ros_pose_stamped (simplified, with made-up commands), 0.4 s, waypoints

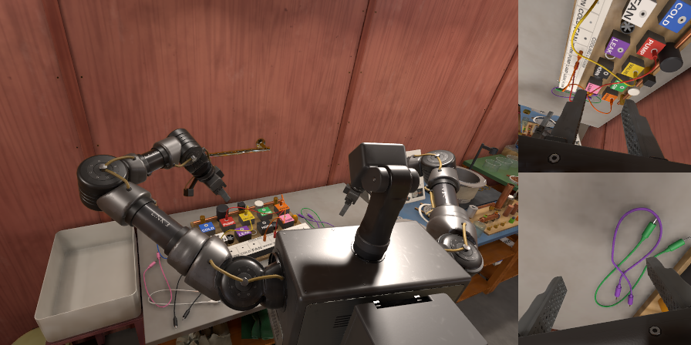R 637 -311 124, 14 17 -98, -78 63 0, 90. L 524 262 312, 23 -46 -85, 89 45 0, 40. Camera -329 333 922, 84 -19 -51, -18 -98 7
right_pose: {position: {x: 0.6370, y: -0.3108, z: 0.1240}, orientation: {x: -0.427, y: 0.898, z: 0.047, w: 0.100}}
right_gripper: {position: 0.0896}
left_pose: {position: {x: 0.5245, y: 0.2618, z: 0.3118}, orientation: {x: 0.503, y: 0.821, z: -0.143, w: 0.229}}
left_gripper: {position: 0.0401}

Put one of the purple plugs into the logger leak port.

right_pose: {position: {x: 0.6422, y: -0.2785, z: 0.1042}, orientation: {x: -0.313, y: 0.939, z: 0.037, w: 0.137}}
right_gripper: {position: 0.0372}
